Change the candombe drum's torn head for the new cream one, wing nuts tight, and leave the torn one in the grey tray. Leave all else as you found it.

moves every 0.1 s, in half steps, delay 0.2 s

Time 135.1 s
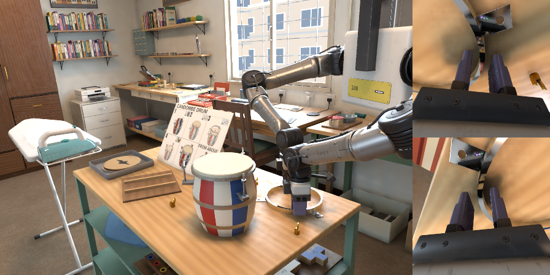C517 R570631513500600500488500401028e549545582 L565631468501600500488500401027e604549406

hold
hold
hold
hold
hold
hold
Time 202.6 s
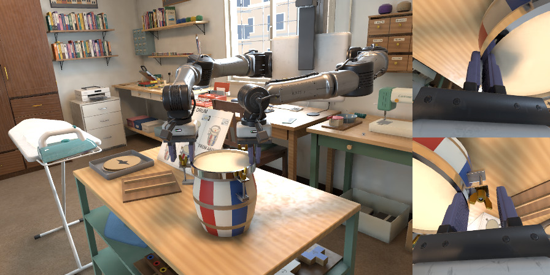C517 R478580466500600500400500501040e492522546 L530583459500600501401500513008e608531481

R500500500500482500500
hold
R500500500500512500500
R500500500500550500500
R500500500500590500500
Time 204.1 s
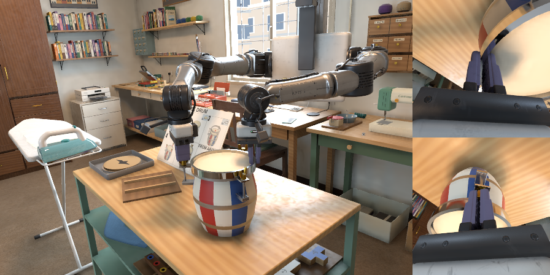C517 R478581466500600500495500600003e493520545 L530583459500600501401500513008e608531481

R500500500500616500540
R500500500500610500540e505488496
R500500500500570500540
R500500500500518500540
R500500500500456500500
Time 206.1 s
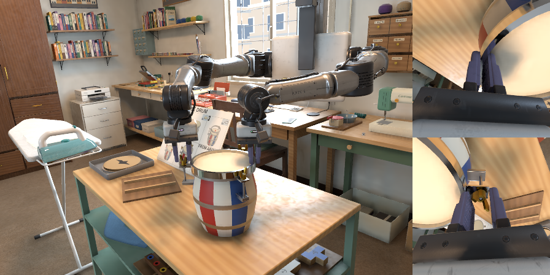C517 R478581466500600500403500478021e492523545 L530583459500600501401500513008e608531481

hold
hold
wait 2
R500500500500550500500
R500500500500598500500
R500500500500614500500
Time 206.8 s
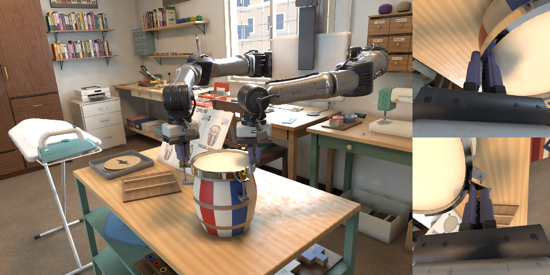C517 R478581466500600500413500450003e492522545 L530583459500600501401500513008e608531481

R500500500500616500500
R499500498500618500500
R499500498500616500500
R500500500500616500500
R500500500500618500500
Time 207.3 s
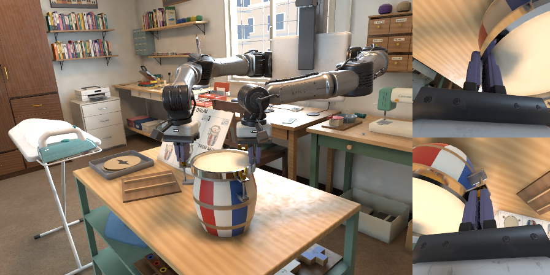C517 R478581466500600500419500559003e493521545 L530583459500600501401500513008e608531481

R500500500500618500500
R500500500500616500500
R500500500500616500500e505486494
R500500500500616500540
R500500500500616500540
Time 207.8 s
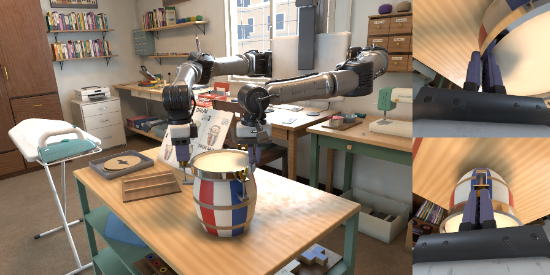C517 R478581466500600500517500598003e493519545 L530583459500600501401500513008e608531481

R500500500500610500540
R500500500500570500540
R500500500500518500539
R500500500500456500500
R501500502500406500500
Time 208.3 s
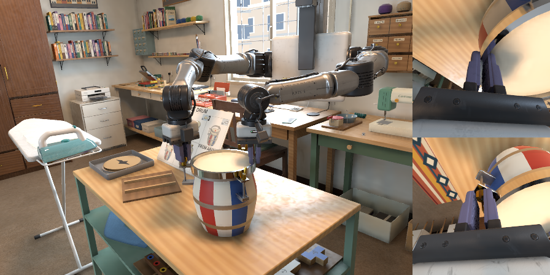C517 R478581466500600500586500551020e494518544 L530583459500600501401500513008e608531481

R500500500500386500500
R502500499500382500500
R502500499500382500500
R500500500500382500500
R500502500500382500500
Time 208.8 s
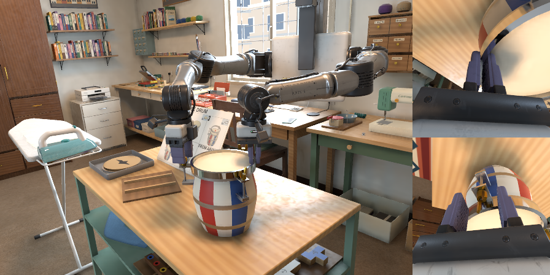C517 R478581466500600500523500597045e493520545 L530583459500600501401500513008e608531481

R502502499500382500500
R500500500500384500500
R500500500500384500460
R500500500498382501460
R502500499498384501460
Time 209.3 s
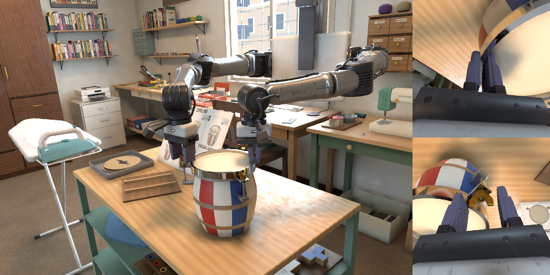C517 R478581466500600500422500563045e493522545 L530583459500600501401500513008e608531481

R500500500500384500460
R500502500500390500500e501498498
R502500499500434500500
hold
R500500500500502500500
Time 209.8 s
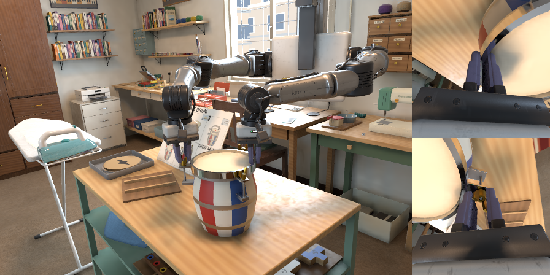C517 R478581466500600500409500459013e492523546 L530583459500600501401500513008e608531481

R500500500500514500500
R500500500500550500500
R500500500500588500500
R500500500500608500500
R500500500500614500500
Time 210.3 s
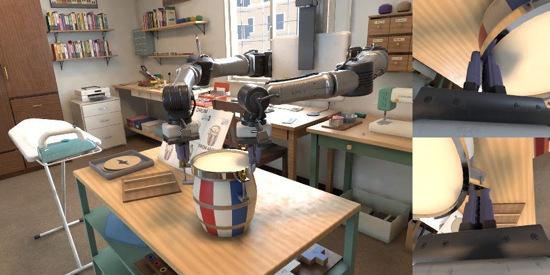C517 R478581466500600500406500467003e492522545 L530583459500600501401500513008e608531481

R500500500500616500500
R500500500500616500500
R500500500500616500500
R500500500500616500500
R500500500500618500500
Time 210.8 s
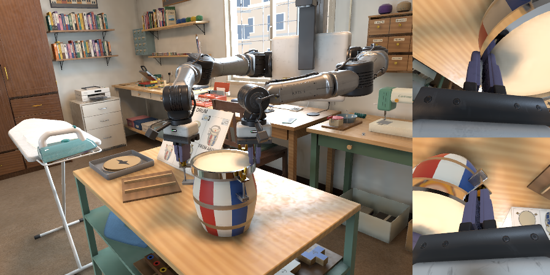C517 R478581466500600500426500567003e492521545 L530583459500600501401500513008e608531481

R500500500500618500500e505488494
R500500500500616500500
R500500500500616500540
R500500500500616500540
R500500500500610500540
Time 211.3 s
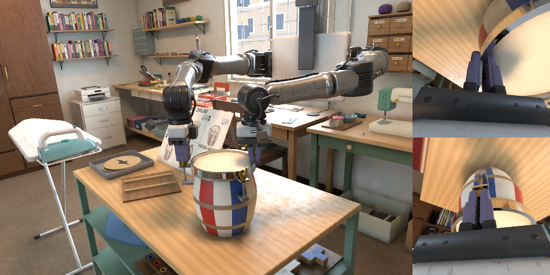C517 R478581466500600500528500596003e493519545 L530583459500600501401500513008e608531481

R500500500500570500540
R500500500500518500538
R500500500500456500500
R500500500500406500500
R500502500500386500500
